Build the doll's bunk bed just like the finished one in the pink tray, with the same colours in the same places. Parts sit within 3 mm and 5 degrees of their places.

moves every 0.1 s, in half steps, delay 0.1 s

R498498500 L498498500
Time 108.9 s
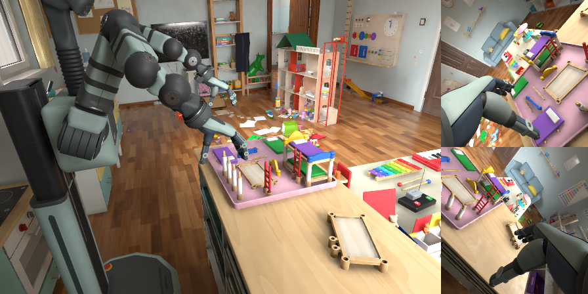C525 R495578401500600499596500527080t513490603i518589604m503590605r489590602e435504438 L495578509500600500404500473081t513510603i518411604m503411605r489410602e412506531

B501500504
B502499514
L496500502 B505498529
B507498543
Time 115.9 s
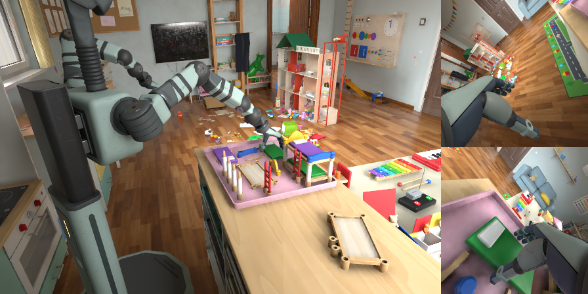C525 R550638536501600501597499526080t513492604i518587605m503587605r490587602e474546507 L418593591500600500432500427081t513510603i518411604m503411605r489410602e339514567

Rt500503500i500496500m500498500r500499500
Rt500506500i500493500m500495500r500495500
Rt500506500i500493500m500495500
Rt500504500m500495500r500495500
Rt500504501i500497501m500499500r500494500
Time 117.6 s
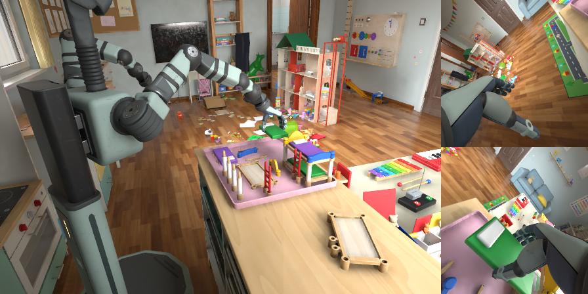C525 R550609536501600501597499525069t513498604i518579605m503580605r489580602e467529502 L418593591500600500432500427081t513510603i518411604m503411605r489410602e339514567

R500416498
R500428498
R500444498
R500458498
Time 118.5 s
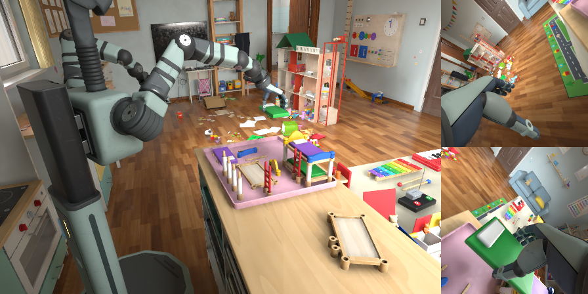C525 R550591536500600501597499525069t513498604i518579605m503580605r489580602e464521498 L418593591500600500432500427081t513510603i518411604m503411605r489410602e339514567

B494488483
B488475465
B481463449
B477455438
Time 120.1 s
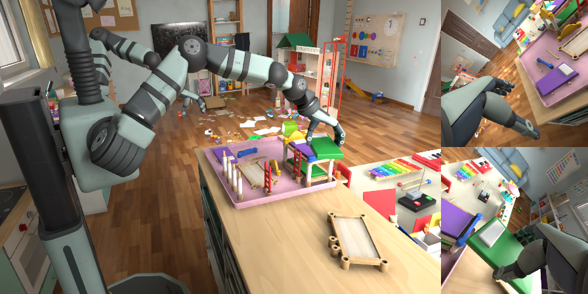C525 R571591443501600501600499493069t512498604i517579605m503580605r489580602e478521434 L464593538500600500412500453081t513510603i518411604m503411605r489410602e382514540

Rt500507501i500495501
Rt500506501i500496500m500500501r501498500
hold
Rt500509501i500495500m500499500
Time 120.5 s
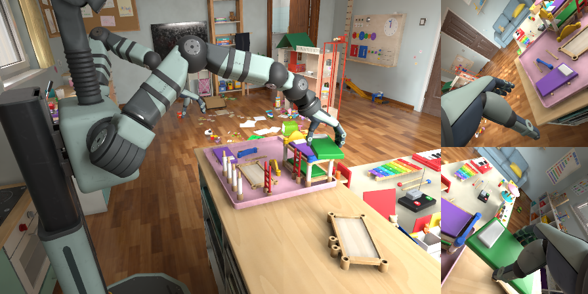C525 R571591443501600501600500493070t512497604i517579605m503581606r490580602e478521434 L464593538500600500412500453081t513510603i518411604m503411605r489410602e382514539

R501506486t500512501i500494501m500498499
R503516472500502500500t501513501i500493501
R505532451t501512501m500498500
R509544435500504500500t501511501
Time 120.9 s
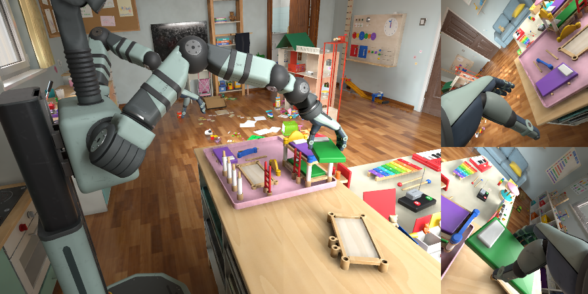C525 R572595438500600500600500493069t513498604i518579605m503581605r490580602e479522432 L464593538500600500412500453081t513510603i518411604m503411605r489410602e382514539

R510554421500506500500t500510501i500494500
R513560414500506500500t500509501m500499500r500498501
R513562412502506498500i500495501
R513562410t500508501
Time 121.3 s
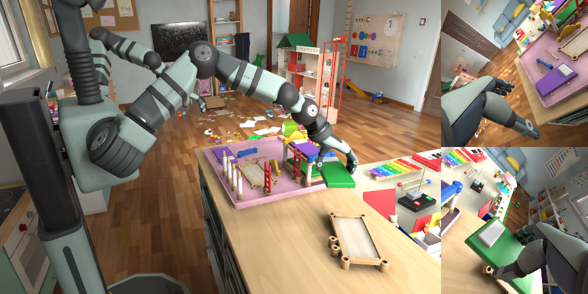C525 R575607421501600501599499489070t513498604i518580605m503581605r490580602e487526427 L464593538500600500412500453081t513510603i518411604m503411605r489410602e382514540

R511564410500506500500t500507501r500499500
R511566412500506500500t500509501
R512562420500506500500t500512501i499493500m500498500
R509556431t500514501i499492500m500497500
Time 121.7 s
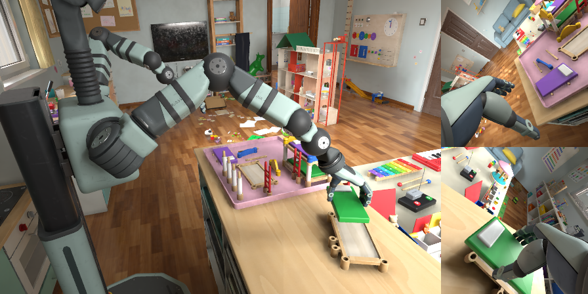C525 R578621403500600501599500485069t513498604i518579605m503581605r490581602e496533418 L464593537500600500412500453081t513510603i518411604m503411605r489410602e382514540

R507546447500502498500t500514501r500498500
R502536464500502498500t500513501i500492501
R502520480t500512501i500493501m500498500
R499508494t500511501
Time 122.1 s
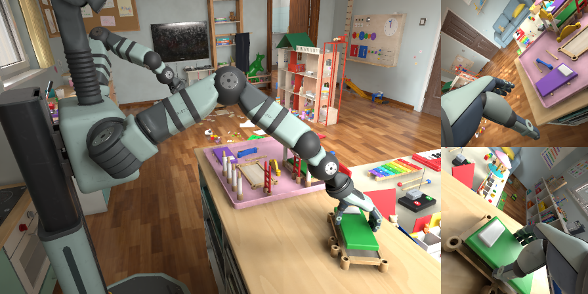C525 R579629394501600501599499484069t513498604i517580605m503581605r490580602e500539413 L464593537500600500412500453081t513510603i518411604m503411605r489410602e382514540

R498500500t500510501
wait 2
Rt500511501
hold
R498496500
hold
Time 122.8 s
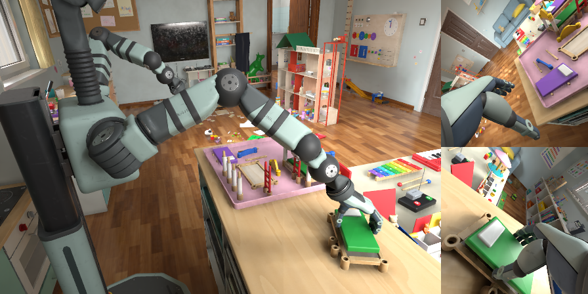C525 R579629394501600501599499484069t513498604i517580605m503581605r490580602e500539413 L464593537500600500412500453081t513510603i518411604m503411605r489410602e382514539

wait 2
R498500500
R500504500
R502508500
R502510498498500502500
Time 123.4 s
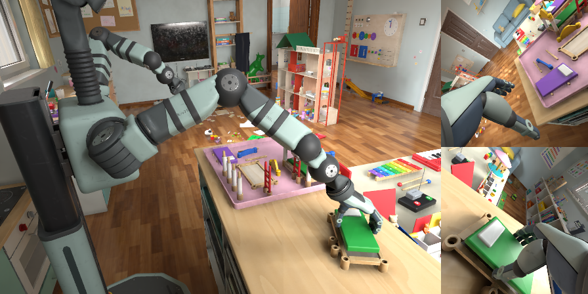C525 R579630394501600501599499484069t513498604i517580605m503581605r490580602e500539413 L464593537500600500412500453081t513510603i518411604m503411605r489410602e382514539

R500510498
R498510500500500500500
R498510500
R498510498
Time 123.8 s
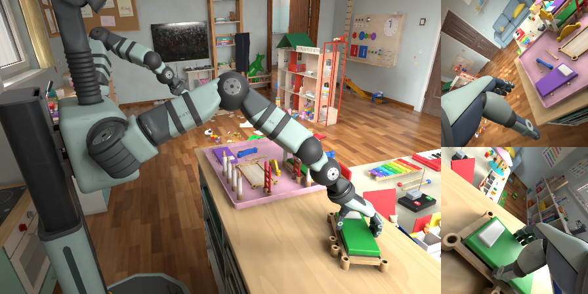C525 R580633394500600500599500484069t513498604i517580605m503581605r490580602e501542413 L464593537500600500412500453081t513510603i518411604m503411605r489410602e382514539

R498506498
hold
R498500500
hold
hold
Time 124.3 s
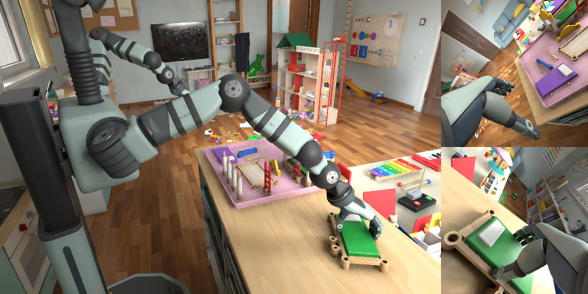C525 R580634394501600500599499484069t513498604i517580605m503581605r490580602e502543413 L464593537500600500412500453081t513510603i518411604m503411605r489410602e382514539

Rt500506500i500497500m500499500r500499500
Rt500499500i500499500m500499500r500500501
R498500500i500501500m500501500r500501500
Rr500501500
Rt500500501i500501500m500502500r500502500
Rt500499500i500501500m500502500r500502500
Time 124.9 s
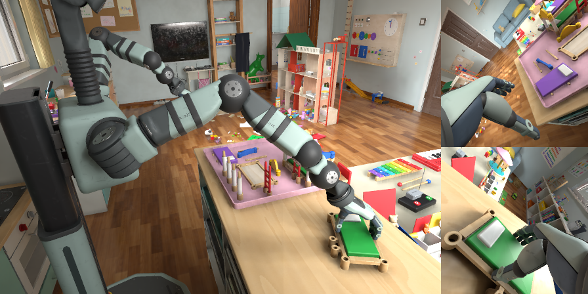C525 R580634394501600500599499484073t513496604i517581605m503581605r490582602e502543413 L464593537500600500412500453081t513510603i518411604m503411605r489410602e382514540

Rt500496499i500505500m500506500r500505500
Rt500495499i500507500m500509500r500506500
R498500498t500496500m501509500
Rt500499500i500501500m501504500
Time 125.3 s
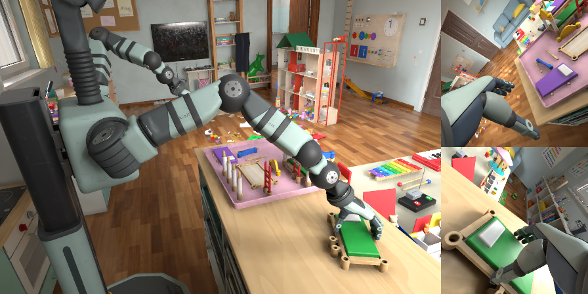C525 R580634394500600500599500484080t513491604i517588604m503590605r490588603e502543413 L464593537500600500412500453081t513510603i518411604m503411605r489410602e382514540

Rm500499500
Rm500497500
R498490500
R498478500
R498464500e491484509
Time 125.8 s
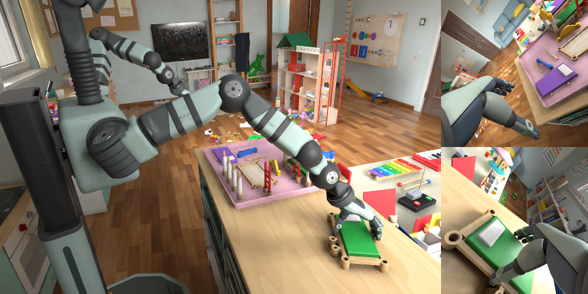C525 R580634394500600500599500484080t513491604i517588605m504588605r490588602e502542413 L464593537500600500412500453081t513510603i518411604m503411605r489410602e382514539

R498456500
R498462500
R498480500
hold
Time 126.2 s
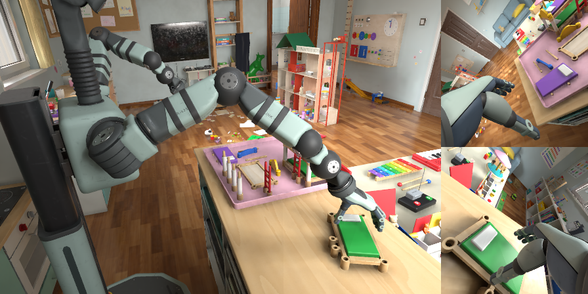C525 R580626394500600500599500484080t513491604i517588605m504588605r490588602e500538414 L464593537500600500412500453081t513510603i518411604m503411605r489410602e382514539

hold
hold
R498498498
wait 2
R498498498
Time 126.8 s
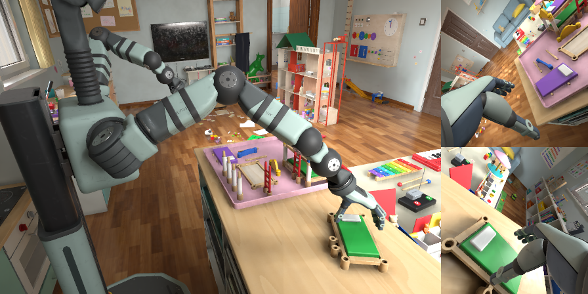C525 R580626394500600500599500484080t513491604i517588605m504588605r490588602e500538414 L464593537500600500412500453081t513510603i518411604m503411605r489410602e382514539

hold
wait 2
R487492513500498498500t500506501i500495501m500496501r500497500 L494498501
R473484531500494496500t500509501i500492501m500492501r500494500 L490498505e493514513
R459474551499490494500t500511500i500490500m500490500r500491500 L483500512e486522522
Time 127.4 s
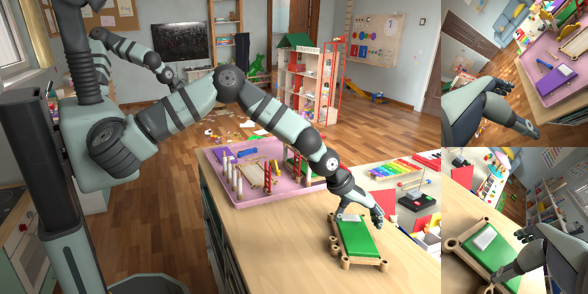C525 R579625396501600500599499485077t513495605i517584606m504586605r490587603e499537414 L464593537500600500412500453081t513510603i518411604m503411605r489410602e382514540

R448468564499488492500t500511500i500490500m500489500r500490500 L478500516e478526524
R439464575499486492500t500510500i500490500m500489500r500490500 L472500521e471532527
R436464579499484492500t500510500i500490500m500489500r500490500 L466500524e463542532
R436464579499484492500t500511500i500490500m500489500r500489500 L463498526e457550535
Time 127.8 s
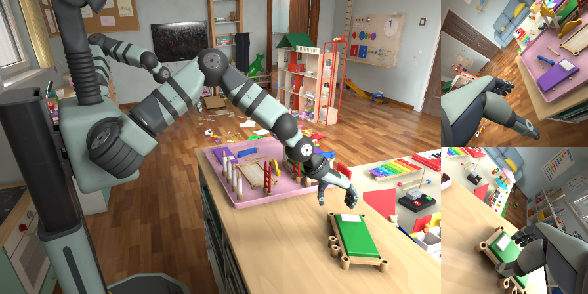C525 R566618412508600500600492495047t513509605i517569606m504570606r490573603e487527427 L458593542500600500412500453081t513510603i518411604m503411605r489410602e374522546

R434466577499484492500t500511500i500490500m500489500r500489500e438460541 L459498528e455556533
R434468577499482492500t500502500i500498500m500499500r500492500e439452516 L457500531e455562531
R434468579501482492500t500507499i500495499m500497499r500494500e445448496 L457498531e457566527
R436470579501484492500t500501500i500497500m500497500r500498500e448450485 L457498529e460568524
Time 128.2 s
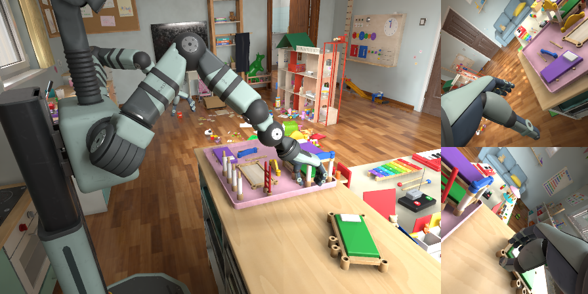C525 R553611428514599501599486508031t513518605i517562605m504563605r490561603e474517432 L450593549501600500412501453081t513510603i518411604m503411605r489410602e364535553

R436472579501484492500t500501500i500498500m500498500r500498500e454456481 L459498528e466568520
R434476579501482492500t500506498i500495499m500497499e460464480 L463500526e473564515
R436480579501482492500t500501500i500498500m500499500e468472479 L466500524e479558512
R441486573503484492500i500501500e480480484 L470498519500500502500e485548508
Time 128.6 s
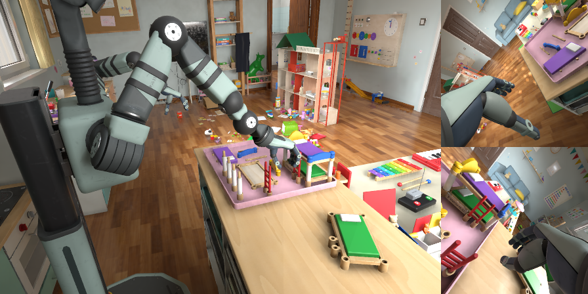C525 R541607443519598503596481518023t513522604i517557605m504559605r490559603e466510429 L443593554501600500412501453081t513510603i518411604m503411605r489410602e359546555

R448496562503488494500e491490491 L475498515
R462508544502490496500i500501500e500502504 L485498510
R479518526502494498500e511510507 L490498505
R491514509e513508505
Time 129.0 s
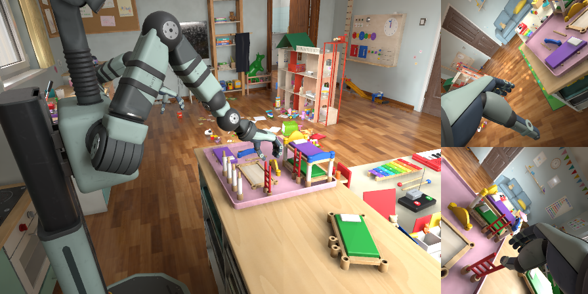C525 R532607456523597506594476526026t512520605i517559605m504559605r490559603e464508428 L438593558500600500412500453081t513510603i518411604m503411605r489410602e355555557

R496506500e508504501
Re502502500
hold
R500500496
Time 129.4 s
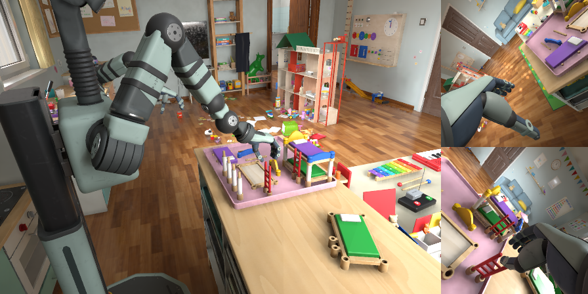C525 R531608456523597506594476526026t512520605i517558605m504559605r490559603e465508428 L438593558500600500412500453081t513510603i518411604m503411605r489410602e355555557

R500516496500500498500
R499534494
R499548494
R499552494502500498500e542536516
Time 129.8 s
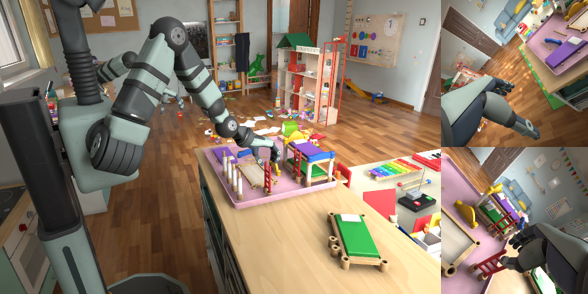C525 R531613456524597506593475526026t512520605i517558605m504559605r490559603e466511430 L438593558500600500412500453081t513510603i518411604m503411605r489410602e355555557

R498544496e543530506
R498530496e532522499
R500514496
hold
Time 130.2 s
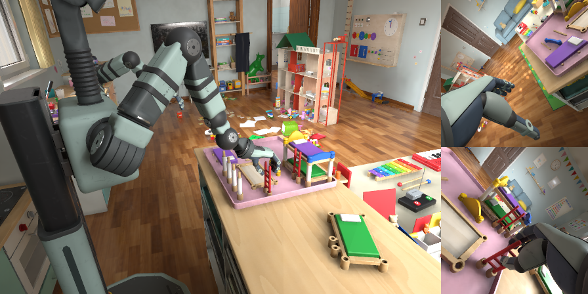C525 R531621456525597507593475526026t512520605i517558605m504559605r490559603e474517431 L438594558500600500412500453081t513510603i518411604m503411605r489410602e355555557

R500498498
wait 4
R500500496
hold
hold
R500498498
hold
Rt500504500i500497500m500496500r500496500
Rt500505500i500495500m500495500r500494500
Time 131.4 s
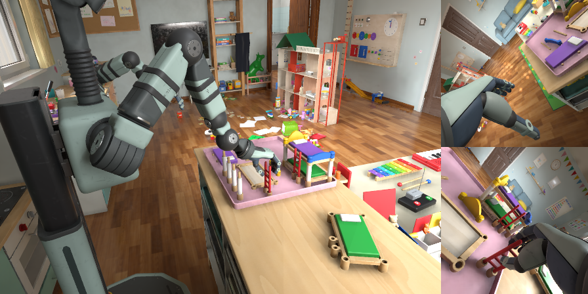C525 R531621456525597507593474526025t512520605i517558605m504559605r490559603e475517431 L438593558500600500412500453081t513510603i518411604m503411605r489410602e355555557

Rt500505500m500495500r500494500
Rt500504500i500495500m500494500r500494500
Rt500504500i500495500m500495500r500494500
Rt500505500i500495500m500494500r500494499
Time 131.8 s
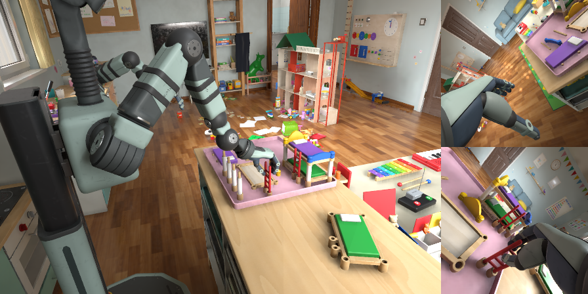C525 R531621456525597507593474526014t513526605i517553605m504553606r490552603e475517431 L438593558500600500412500453081t513510603i518411604m503411605r489410602e355555557

Rt500505500i500495500m500494500r500494499
Rt500505500i500495500m500494500r500494500
Rt500505500i500495500m500494500
Rt500501500i500495500m500498500r500499500
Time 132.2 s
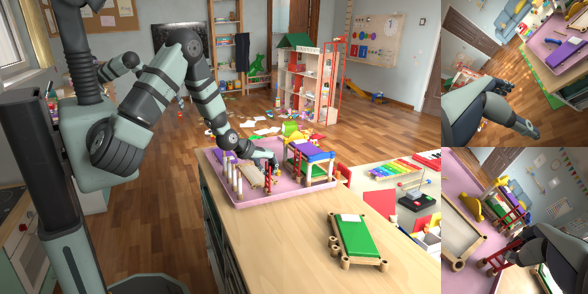C525 R531621456525597507593474526002t513531605i517547606m504546606r490545602e475517431 L438593558500600500412500453081t513510603i518411604m503411605r489410602e355555557

Rt501505498i500498499m500500499r500498499
R500500498t501509496i500496497m500499498r500497499
R500494498t502511496i500496497r500498499
R500482498t502512496i500495497m500497499
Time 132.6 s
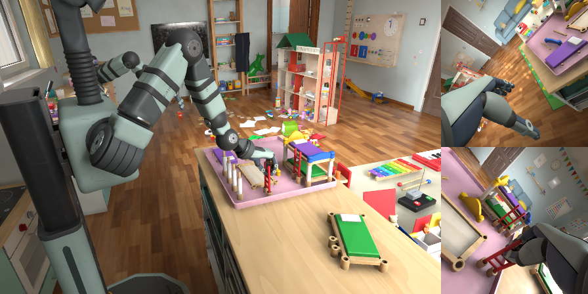C525 R531621456525597507593475526000t512533604i517544606m504543604r489544603e474517431 L438593558500600500412500453081t513510603i518411604m503411605r489410602e355555557

R498468498t501510497r501497499
R498456496i499494498
R504452483500502500500
R518458462500506500500
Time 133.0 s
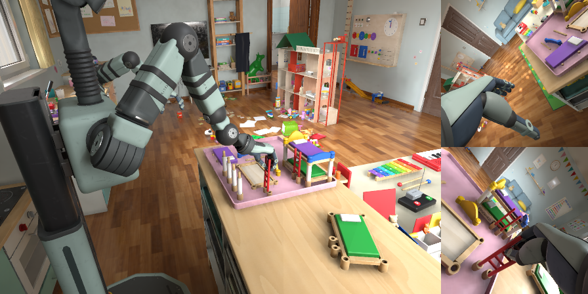C525 R531614455525597507593474526000t513536604i517544605m504541604r490543602e470511426 L438593558500600500412500453081t513510603i518411604m503411605r489410602e355555557

R532470436500510500500i500493497
R541480415500514500500
R546488405500516500500t500508497
R548492400500516500500r500497499
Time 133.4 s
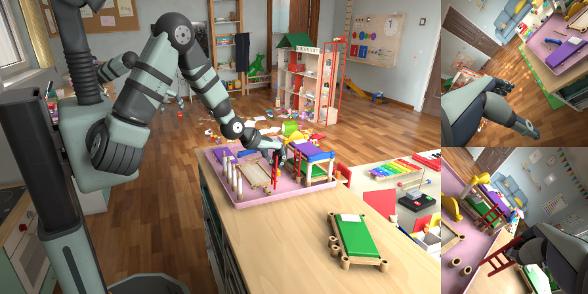C525 R537609444525597505595474520000t513536604i518544605m504541604r490543602e472508418 L438593558500600500412500453081t513510603i518411604m503411605r489410602e355555557

R546494401500516498500i499494498
R546496401500516498500
R548498402500516500500
R548500400500516500500
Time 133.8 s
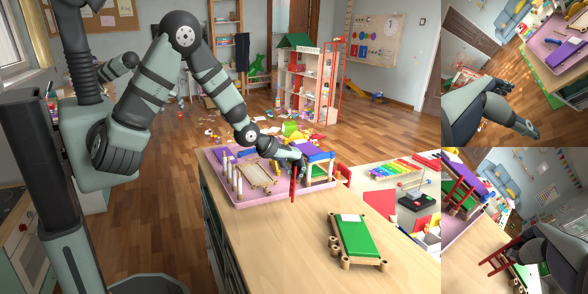C525 R548608421526597502596474508000t513536604i517544605m504541604r489542602e478509402 L438593558500600500412500453081t513510603i518411604m503411605r489410602e355555557

R548504400498516498500
R546506401498516498500t499508497
R543508407500516500500
R540512417500514500500
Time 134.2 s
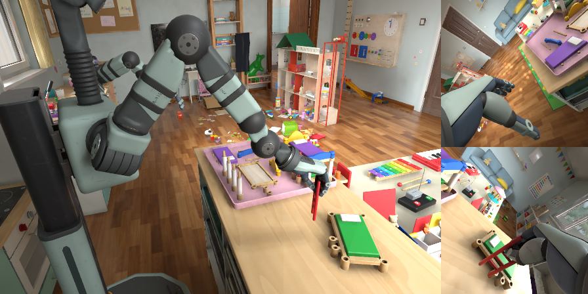C525 R559609401526597498596474497000t513536604i517544605m504541604r489542602e483512392 L438593558500600500412500453081t513510603i518411604m503411605r489410602e355555557

R531516434500512498500r501497499
R519518456500508498500
R509514475
R503506490
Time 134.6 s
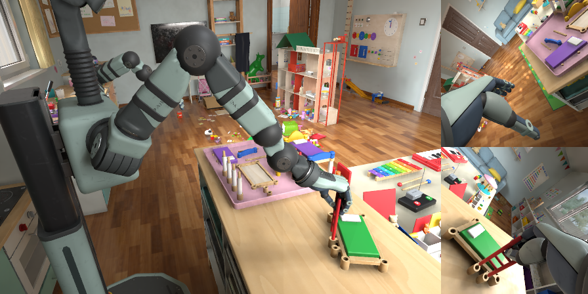C525 R565612389526596496596474490000t513536604i517544605m504541604r490542602e486516388 L438593558500600500412500453081t513510603i518411604m503411605r489410602e355555557

hold
hold
hold
hold
hold
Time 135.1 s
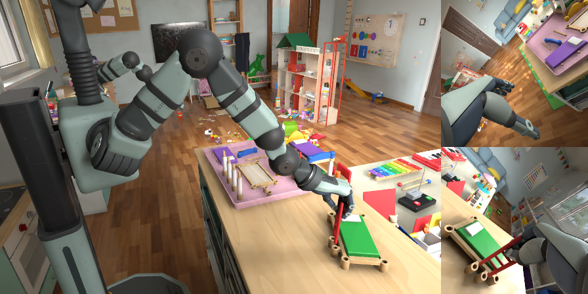C525 R565613388526596496596473490000t513536604i517544605m504541604r490541602e487516387 L438593558500600500412500453081t513510603i518411604m503411605r489410602e355555557

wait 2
R496500498504492500500
R496502496506484497500
R495506494508482497500
R497508494506486497500t498507497i500493497
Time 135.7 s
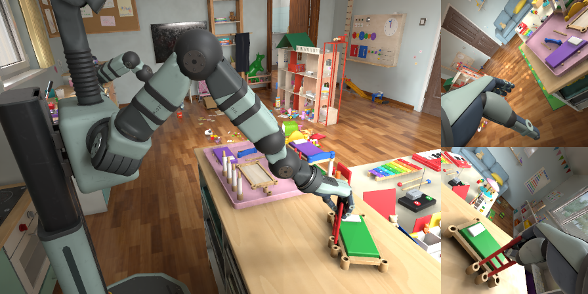C525 R564613388527596501596473497000t513536604i517544605m504541604r490541602e486517382 L438593558500600500412500453081t513510603i518411604m503411605r489410602e355555557

R498506496504492500500
hold
R498500500
hold
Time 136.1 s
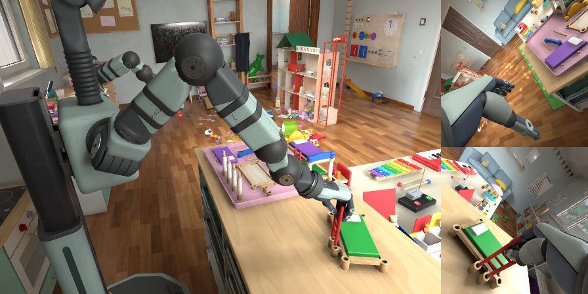C525 R564614388527596504596473500000t513535604i517543605m504541604r490541602e487518380 L438593558500600500412500453081t513510603i518411604m503411605r489410602e355555557

hold
hold
R498500498500502500500
R500502498500504498500
R500504500500504496500
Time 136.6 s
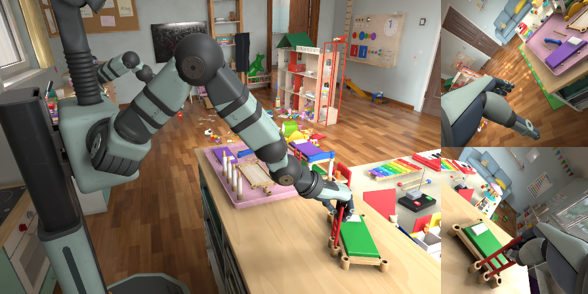C525 R564615388528596503596472499000t513535604i517543605m504541604r490541602e487518380 L438593558500600500412500453081t513510603i518411604m503411605r489410602e355555557

R498508500
R498510498
R498512496
R500510498
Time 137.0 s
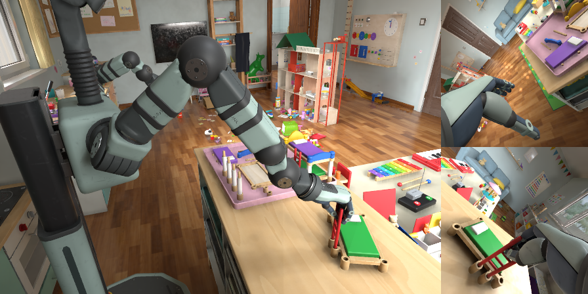C525 R564617388529596503596471498000t513535604i517543605m504541604r490541602e488520380 L438593558500600500412500453081t513510603i518411604m503411605r489410602e355555557

R500510498
R498510498
R498512498
R498512500
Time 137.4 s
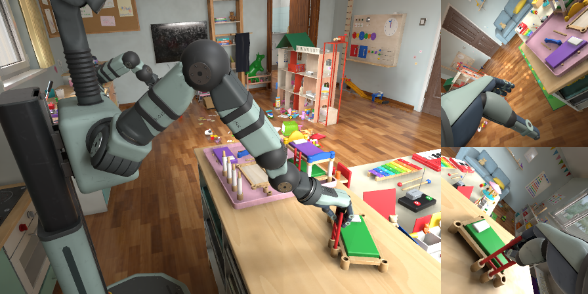C525 R564619387529596503596471498000t513535604i517543605m504541604r490542602e489521380 L438593558500600500412500453081t513510603i518411604m503411605r489410602e355555557

R498510500
R498510498
R498508498
Ri500495498r500496498
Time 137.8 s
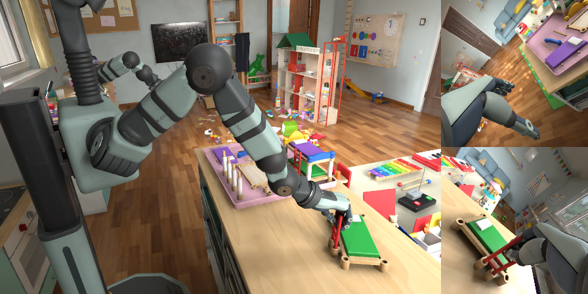C525 R564622388529596503596471498000t513535604i517543605m504541604r490542602e491523380 L438593558500600500412500453081t513510603i518411604m503411605r489410602e355555557

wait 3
Rt499507498
Rt499503499i500498499r500499499
Rt500499500i500501500m500501500r500501500
R500502498
Rt500499500m500501500r500501500
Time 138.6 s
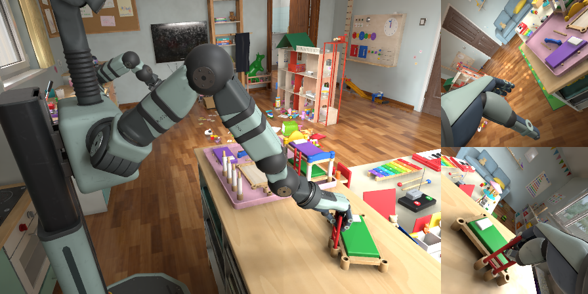C525 R564622388529596503596471498000t513535604i518544605m504541604r489542602e491523380 L438593558500600500412500453081t513510603i518411604m503411605r489410602e355555557

Rt500498500i500501500m500501500r500501500
Rt500497500i500502500m500503500r500502500
Rt499492500i500507499m500507500r500506500
Rt499486501i500510500m500512501r500511500
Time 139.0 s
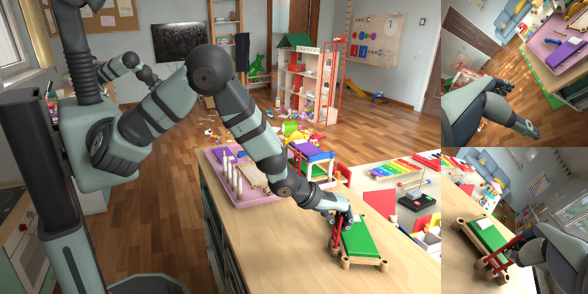C525 R564622387529596503596471498001t513532603i518547605m504545604r489545602e491523380 L438593558500600500412500453081t513510603i518411604m503411605r489410602e355555557

Rt500483501i500512501m500513501r500514500
Rt500491501i500508501m500510501
Rt500498500
Rt500501500
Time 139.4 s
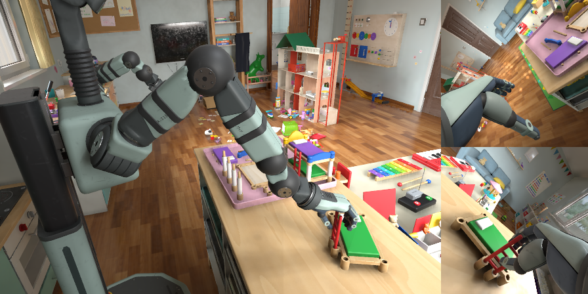C525 R564622387529596503596471498027t512518604i518558606m504558605r489558602e491523380 L438593558500600500412500453081t513510603i518411604m503411605r489410602e355555557

R498498500
hold
R498488500
R498476498
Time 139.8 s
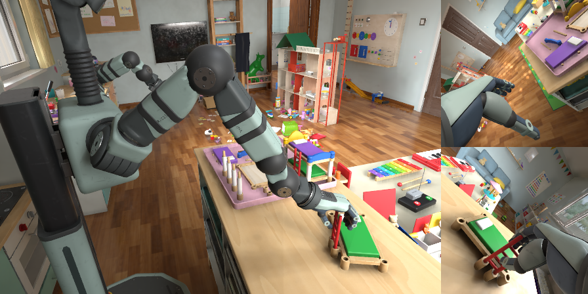C525 R564622388529596503596471498027t512519604i518559606m504559605r489559602e491523380 L438593558500600500412500453081t513510603i518411604m503411605r489410602e355555557

R498458498
R498444498
R500440500
R498446500
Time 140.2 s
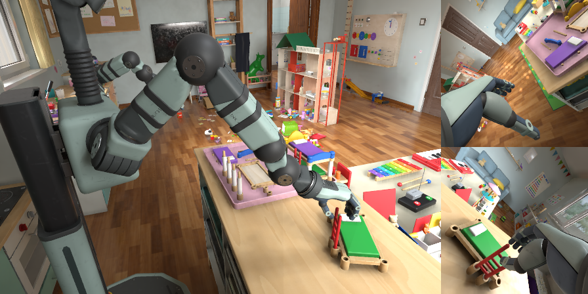C525 R564611388529596503596471498027t512519604i518559606m504559605r489559602e485516381 L438593558500600500412500453081t513510603i518411604m503411605r489410602e355555557

R498464498
R500484498
R500496498
hold
